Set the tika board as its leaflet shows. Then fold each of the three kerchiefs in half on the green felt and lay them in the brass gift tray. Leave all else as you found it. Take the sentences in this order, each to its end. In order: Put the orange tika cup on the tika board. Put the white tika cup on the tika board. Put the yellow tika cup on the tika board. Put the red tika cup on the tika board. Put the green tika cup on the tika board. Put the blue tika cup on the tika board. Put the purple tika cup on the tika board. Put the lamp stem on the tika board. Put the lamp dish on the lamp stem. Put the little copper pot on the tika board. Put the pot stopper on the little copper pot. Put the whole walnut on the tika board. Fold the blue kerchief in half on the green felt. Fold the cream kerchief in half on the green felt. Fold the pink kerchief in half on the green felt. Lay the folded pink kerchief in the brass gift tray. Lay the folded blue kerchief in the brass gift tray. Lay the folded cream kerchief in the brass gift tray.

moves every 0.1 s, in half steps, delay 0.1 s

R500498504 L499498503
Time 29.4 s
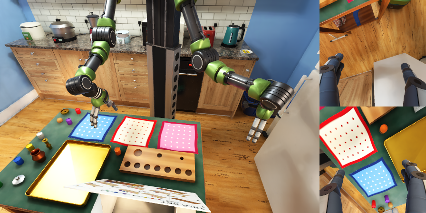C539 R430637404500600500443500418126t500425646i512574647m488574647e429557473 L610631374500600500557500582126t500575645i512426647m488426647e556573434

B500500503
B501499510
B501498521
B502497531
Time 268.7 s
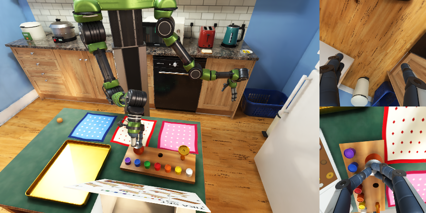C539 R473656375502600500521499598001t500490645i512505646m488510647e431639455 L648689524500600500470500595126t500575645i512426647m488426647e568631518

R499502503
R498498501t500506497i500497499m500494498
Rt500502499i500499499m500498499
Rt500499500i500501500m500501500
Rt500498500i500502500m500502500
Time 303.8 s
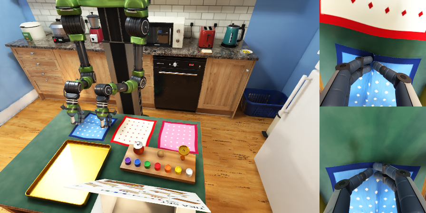C539 R371678435500600502517498599000t500493641i512509644m488509644e361649533 L417678427500600501483502401001t500508642i512491644m488490644e461649515

Li500495502
Rt500494501i500505501m500505501
Rt500494501i500505501m500505501 Lt500503501
Ri500505501 Lt500503501
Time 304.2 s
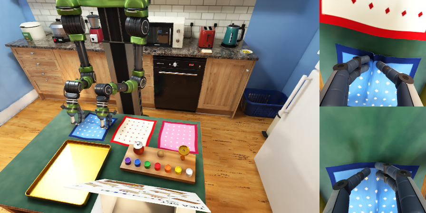C539 R371677436500600502517498599010t500486645i512513646m488513646e361649533 L417677427500600501483501401014t500516645i512485646m488484646e461649515

R500500502t500494502i500505501m500505501 L500500502t500506501i500496501m500498501
R500500502 Li500495501
Rt500497501 L500502502502500500500t500508501i500493501m500496501
Ri500502501 Lt500507501i500493501m500496500
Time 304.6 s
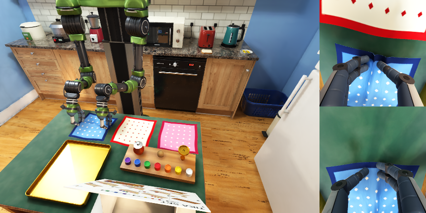C539 R371677436500600502517498599017t500483645i512517646m488517647e361649533 L417677427500600501483501401018t500518645i512483647m488483647e461649515

Rm500499500 L500504502t500507501i500494500m500497500
Ri500501501m500498500 Li500495500
Rt500498501 Lt500508501i500494500m500497500
Ri500501501 L501504504i500495500
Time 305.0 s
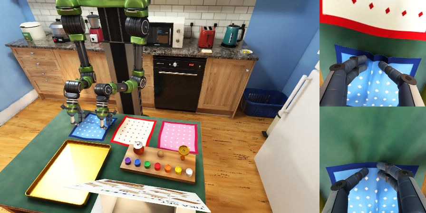C539 R371677436500600502517498599018t500482645i512517647m488517647e361649533 L417677427501600502483502401025t500521645i512478647m488480647e461649514

Rt500499501 Lt500511501i500494500m500495500
Ri500501500 L501504504
Ri500501500 L501504504t500512500i500494500m500495500
Ri500499500 Lt500511500
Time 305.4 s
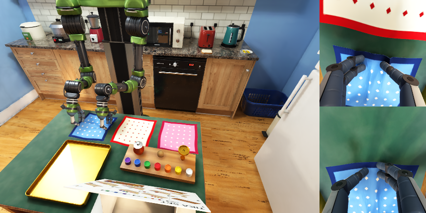C539 R371677436500600501517499599017t500482646i512517647m488516647e361649533 L418677428500600502483502401034t500526645i512472647m488476647e461649515

Ri500499500 L503502504t500512500i500494500m500495500
Rt500499500 L503502504t500510501m500495500
Lm500495500
R500498500 L501502504t500503501i500499500m500501500
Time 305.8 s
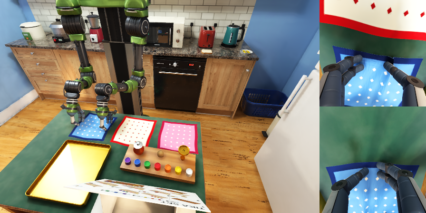C539 R371677436500600501517499599017t500482646i512517647m488516647e361649533 L418677428500600502483502401047t500535645i512468646m488472647e461649515

R500496500t500497500i500501500m500502500 Lt500492499i500506499m500508499
R500494500 L500498502t500483497i500513498m500514497
R500492502t500499500 L500494502t500476493i500518496m500517495
R500492502 L500490502t500483495i500514497m500513496
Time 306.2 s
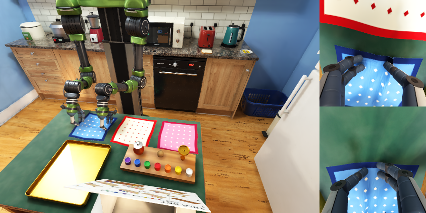C539 R371677436500600502517498599019t500481646i512517647m488517647e361649533 L418677428500600502483502401044t500533645i512469646m488475646e461649515

L500488500t500509503i500493502m500488503
R500496502 Lm500484504
hold
hold
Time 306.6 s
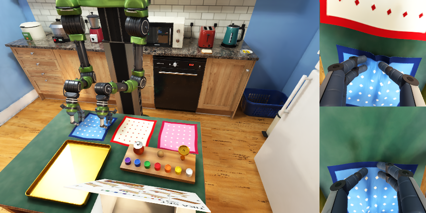C539 R371676436500600502517498599020t500480646i512518647m488518647e361649533 L418676428501600502483502401032t500525644i512475646m488477646e461649515

hold
Lt500501500
hold
L500498500t500499500
R500498500498500500500 L499496496498500500500t500495499i500503499m500503499
L499492492496500501500t500496500i500504500m500504500
R502498500496500501500 L498490490t500496500i500505500m500504500
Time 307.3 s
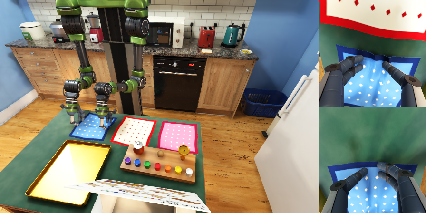C539 R371676435500600501517499599020t500480646i512518647m488518647e361649533 L418676428501600502483502401041t500529645i512471646m488471646e461649514

L498488488t500496500i500504500m500504500
R502500502 L498492488t500496500i500505500m500504500
R502500502 L498496488t500496500i500504500m500504500
L498500488t500496500i500504500m500504500
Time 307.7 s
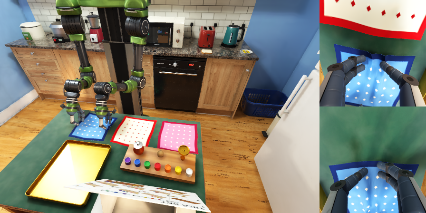C539 R371676435500600500517500599020t500480646i512518647m488518647e361649533 L417675426500600501483501401032t500525645i512476646m488476646e460649513

R502500502 L498502488t500496500i500504500m500504500
L499506492t500499500i500501500m500501500
L499508496t500493498i500505499m500505499
R502502502 L500510500t500499500i500502500m500502500
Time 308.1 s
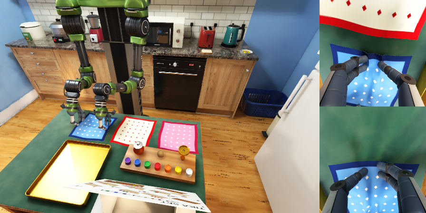C539 R371676435500600500517500599020t500480646i512518647m488518647e361649533 L417675424500600501483501401022t500520645i512481646m488480646e459648511

R500504502 L500512502t500496499i500504499m500503499
R500506502 L500512502t500502501i500499501m500498501
R500508502 L500510502t500499500i500501500m500501500
R500508502 L500508502t500496499i500503499m500503499
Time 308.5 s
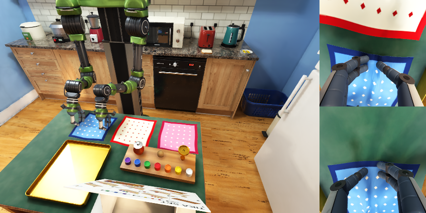C539 R371677435500600500517500599020t500480646i512518647m488518647e361649533 L417677423500600501483501401016t500516644i512483646m488483646e460648512

R500506502 L500506502t500496499
R500506502 Lm500503499
Lt500500501i500501500m500501500
Lt500501501i500500501m500499501
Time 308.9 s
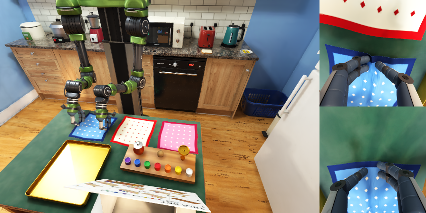C539 R371677435500600500517501599020t500480646i512518647m488518647e361649534 L417678424500600501483501401011t500514644i512485645m488485645e460648512

Rt500501500 Lt500502501
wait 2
Ri500499500 Lt500501500i500501500
Rt500508497i500494498m500494498 L500504502t500496498i500504499m500504499
Rt500517493i500487495m500487495 Lt500488495i500511497m500510497
R500506502t500525488i500480492m500481492 Lt500480489i500518493m500517493
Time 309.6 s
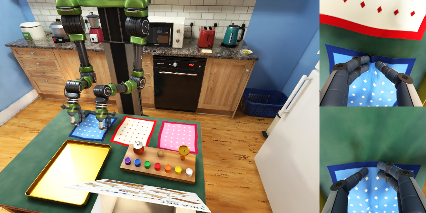C539 R371677435500600500517500599015t500484644i512517646m488516646e361649533 L417678424500600501483501401009t500512643i512485645m488486645e460648512

Rt500520489i500481492m500483493 L500502502t500481490i500519493m500516493
Rt500512494i500488496m500488496 Lt500485493i500515494m500513495
Rt500488507i500508505m500508505 Lt500489495i500510496m500510496
Rt500496504i500502502m500502502 Lt500491496i500508497m500509497
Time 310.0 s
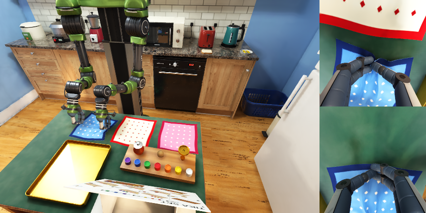C539 R371678435500600500517500599000t500499638i512504642m488504642e361649534 L417678424500600501483501401000t500504640i512493643m488492644e460648512

Rt500490506i500507504m500507504 Lt500493497i500507497m500508497
Lt500495498i500506498m500507498
Rt500498503i500501503m500501503 Lt500488494i500511495m500512495
Rt500500502i500499502m500499502 Lt500485492i500514494m500514494
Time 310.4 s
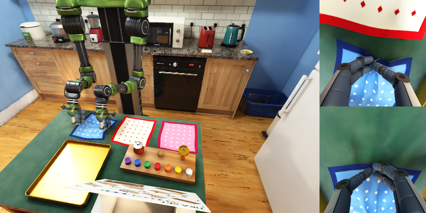C539 R371678435500600500517500599000t500492644i512508645m488508645e361649534 L417678424500600501483501401000t500504641i512493644m488492644e460648512

Rt500501501i500498501m500498501 Lt500484491m500515493
Rt500503501i500496501m500496501
Rt500504500i500496500m500495500 Li500514493
Rt500504500i500495500m500495500
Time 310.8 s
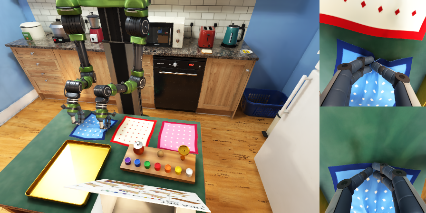C539 R371677435500600500517500599000t500492645i512507647m488507647e361649534 L417678424500600501483501401000t500504641i512494644m488492644e460648512

Rt500505500i500494499m500499499
Rt500505498i500495498m500494498
Rt500515491i500486493m500486493
Rt500524485i500478489m500478489
Rt500524484i500477488m500478488
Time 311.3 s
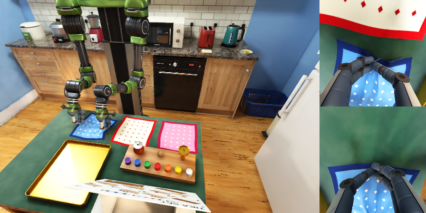C539 R371677435500600500517500599000t500497645i512505647m488504647e361649533 L417678424500600501483501401000t500504641i512494644m488492644e460648512

hold
Rt500520486i500480489
Rt500520487
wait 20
R500498500
R500492500502500500500t500519488i500481490m500482490
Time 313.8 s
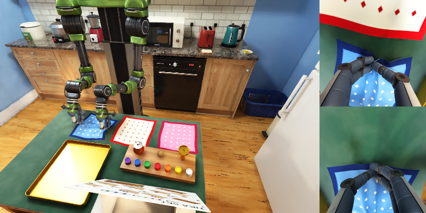C539 R371678435500600500517500599000t500501642i512502646m488500645e361649534 L417678424500600501483501401000t500504641i512494644m488492644e460648512

R500486500t500512492i500488493m500489493
R502482500t500501499i500498498m500499498
R504484499502500500500t500486503i500512501m500513501
R506486499t500491503i500506501m500507501
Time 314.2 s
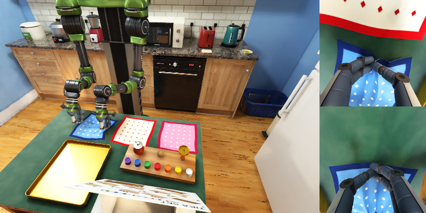C539 R371676435500600501517499599000t500499643i512503646m488502645e361649533 L417678424500600501483501401000t500504641i512494644m488492644e460648512

R508490499t500484502i500513501m500514501
R508494499502500500500t500494501i500505501m500505501
R510498498t500489500i500511500m500510500
R510502500t500496500i500504500m500504500
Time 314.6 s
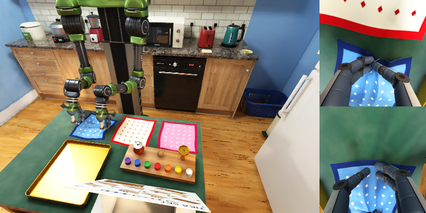C539 R372675435500600502517498599010t500486645i512513647m488513646e362649531 L417678424500600501483501401000t500504641i512494644m488492644e460648512

Rt500491500i500509500m500509500
R504504501
R502506502
R502508502
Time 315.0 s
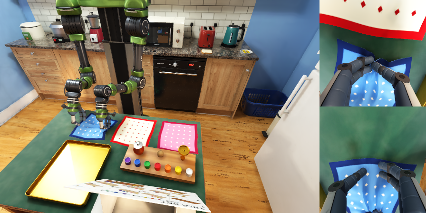C539 R374675435500600502517498599028t500477645i512522647m488522646e362649531 L417678424500600501483501401000t500504641i512494644m488492644e460648512

R500510502
R500508502
R500506500
R500504500
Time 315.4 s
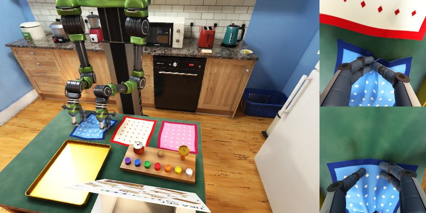C539 R374677435500600502517498599030t500476645i512523647m488523647e362649531 L417678424500600501483501401000t500504641i512494644m488492644e460648512

hold
hold
R500500502
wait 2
R500500502
R500502502498500500500t500503500i500498500m500497500
Rt500505499i500495499m500496499
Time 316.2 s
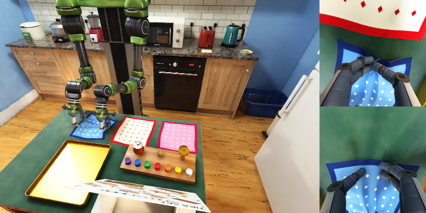C539 R374677435500600502517498599030t500476645i512523647m488523647e362649531 L417678424500600501483501401000t500504641i512494644m488492644e460648512

Rt500512496i500490497m500491497
Rt500521492i500484495m500484495
R500500502502500500500t500520491i500484494m500484494
Rt500512496i500489497m500489497
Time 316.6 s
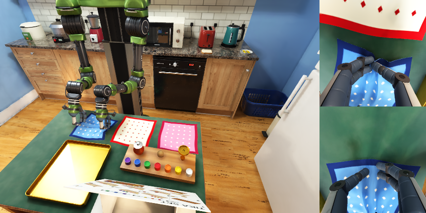C539 R374678435500600502517498599010t500487642i512514644m488514644e362649532 L417678424500600501483501401000t500504641i512494644m488492644e460648512

Rt500486507i500510504m500510504
hold
hold
hold
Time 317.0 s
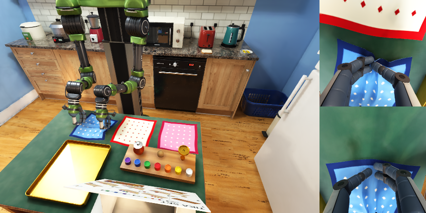C539 R374678435500600502517498599010t500486644i512513645m488514645e362649531 L417678424500600501483501401000t500504641i512494644m488492644e460648512

Rt500495502 Lt500484491
R500498502
R500496500t500495501
R500492500t500492501i500503500m500503500
R500488500t500492501
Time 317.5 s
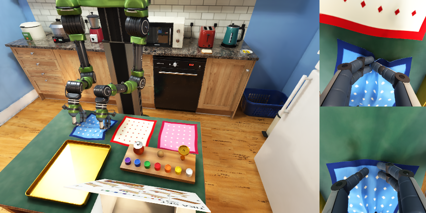C539 R374677435500600502517498599018t500483645i512518646m488518646e362649531 L417678424500600501483501401000t500504641i512494644m488492644e460648512

R502482502t500496500i500504500m500503500
R502482502t500498499i500504500m500504500
R502484502498500500500t500499499i500504500m500504500
R502488502t500497500i500505501m500505501
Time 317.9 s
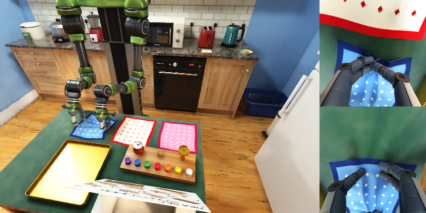C539 R374675435500600502517498599029t500475646i512522646m488522646e362649530 L417678424500600501483501401000t500504641i512494644m488492644e460648512

R502490502t500497500i500504500
R502492502t500495500i500506500m500506500
Rt500497500i500503500m500503500
R502496502t500494500i500506500m500506500
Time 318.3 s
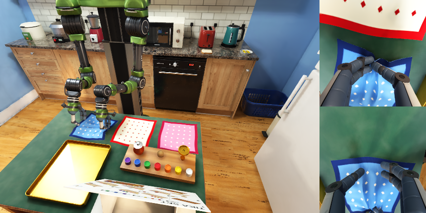C539 R374673435500600502517498599038t500472645i512527647m488527647e362648530 L417678424500600501483501401000t500504641i512494644m488492644e460648512

Rt500497500i500503500m500503500
R504498501t500493500i500507500m500507500
Rt500497500i500503500m500503500
Rt500493500i500507500m500507500
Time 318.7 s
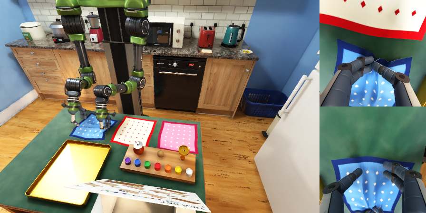C539 R374673435500600502517498599046t500468645i512531647m488531647e362648530 L417678424500600501483501401000t500504641i512494644m488492644e460648512

R502498500t500497500i500503500m500503500
R502498500498500500500t500493500i500507500m500508500
Rt500497500i500503500m500503500
R502500502t500493500i500508500m500508500
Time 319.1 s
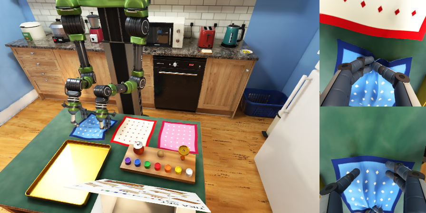C539 R375673434500600502517498599059t500461645i512537647m488537647e362648530 L417678424500600501483501401000t500504641i512494644m488492644e460648512

R502500502t500497500i500503500m500503500
Rt500493500i500508500m500508500
R502498502t500497500i500503500m500503500
R502498502t500493500i500508500m500507500
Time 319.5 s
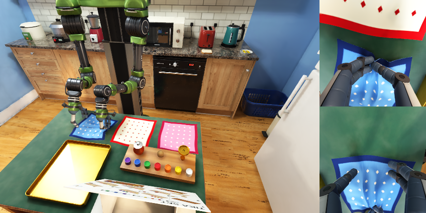C539 R375673434500600501517499599071t500455645i512543647m488544647e362648530 L417678424500600501483501401000t500504641i512494644m488492644e460648512

R504498501t500497500i500503500m500503500
Rt500493500i500507500m500507500
Rt500497500i500503500m500504500
Rt500493500i500507500m500507500
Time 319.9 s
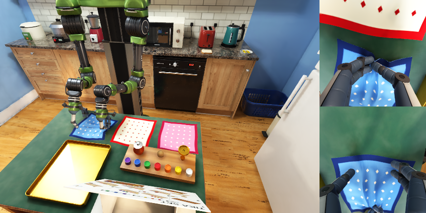C539 R376673434500600501517499599083t500449646i512550647m488549647e362648530 L417678424500600501483501401000t500504641i512494644m488492644e460648512

hold
hold
Rt500496500i500504500m500504500
R500500502t500496500i500504500m500504500
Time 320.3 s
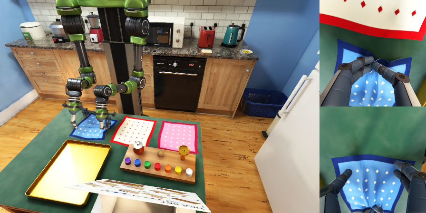C539 R376673434500600501517499599096t500443646i512556647m488556647e362648530 L417678424500600501483501401000t500504641i512494644m488492644e460648512

R500502502t500496500i500504500
R500506502t500495500i500505500m500505500
R500508502
R500510502t500495500i500506500m500506500
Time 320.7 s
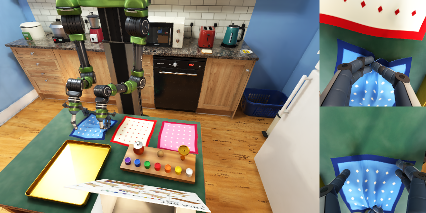C539 R376674434500600501517499599107t500437646i512561647m488561647e362648530 L417678424500600501483501401000t500504641i512494644m488492644e460648512

R500510502t500496500
R500510502
R500508502
R500508502
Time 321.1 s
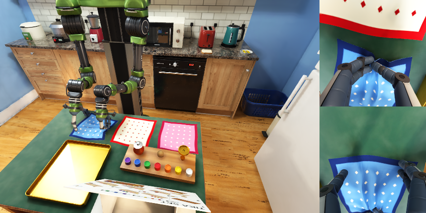C539 R376675434500600501517499599116t500433646i512566647m488566647e362649531 L417678424500600501483501401000t500504641i512494644m488492644e460648512

R500506502
hold
R500502500
hold
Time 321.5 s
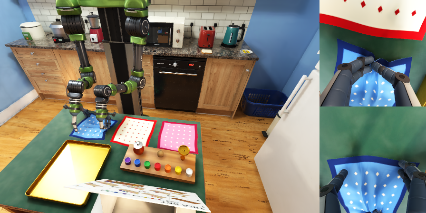C539 R376676434500600501517499599117t500433646i512567647m488566647e362649531 L417678424500600501483501401000t500504641i512494644m488492644e460648512

hold
hold
R501494506500502500500
R500492512500504500500
R502490524502506500500
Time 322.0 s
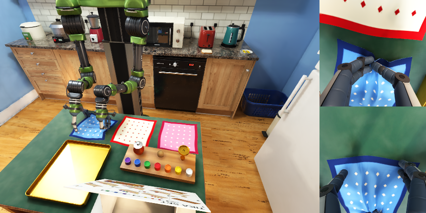C539 R376676434500600501517499598117t500433646i512567647m488566647e362649531 L417678424500600501483501401000t500504641i512494644m488492644e460648512

R502490534504510499500
R503492540506512499500
R501494542506512499500
R501500540504510499500
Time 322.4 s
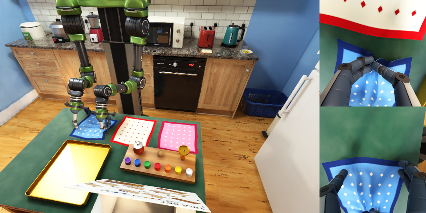C539 R376675439500600503522497597117t500433646i512567647m488566647e362649533 L417678424500600501483501401000t500504641i512494644m488492644e460648512

R502506534504508499500
R502510522
R502512514
R501510508
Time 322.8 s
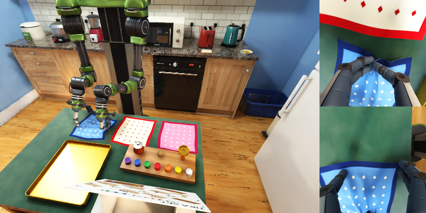C539 R376676444501600505526495596117t500433646i512567647m488566647e361649537 L417678424500600501483501401000t500504641i512494644m488492644e460648512

R501508504
R500506502
R500506502
R501506504t500501500
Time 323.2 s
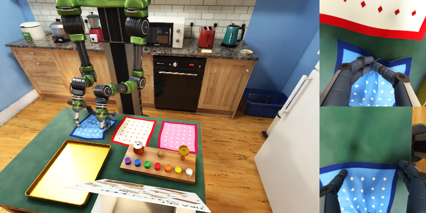C539 R376677445501600505527495596117t500432645i512567647m488566647e361649538 L417678424500600501483501401000t500504641i512494644m488492644e460648512

hold
R501504508
R502504510
R504504513
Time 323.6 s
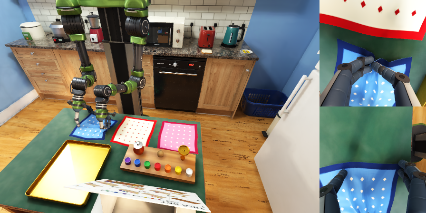C539 R376677445501600504527496596118t500431645i512567647m488566647e361650539 L417678424500600501483501401000t500504641i512494644m488492644e460648512

R504504513t500503501
R505502515t500504501
R503502516t500505502
R503502516
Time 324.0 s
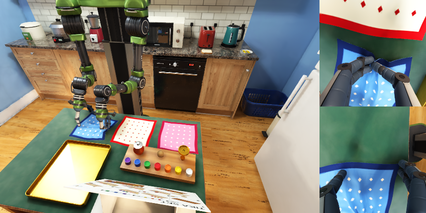C539 R377677447501600504527496596119t500430645i512567647m488566647e361650540 L417678424500600501483501401000t500504641i512494644m488492644e460648512

R503502516t500506502
R505502515
R504504513
Rt500506502
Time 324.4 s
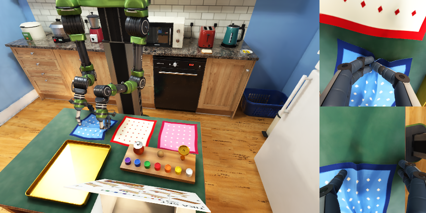C539 R377677449501600504527496596118t500431645i512567647m488566647e360650542 L417678424500600501483501401000t500504641i512494644m488492644e460648512

R501504508
Rt500507502
hold
hold
R501502508
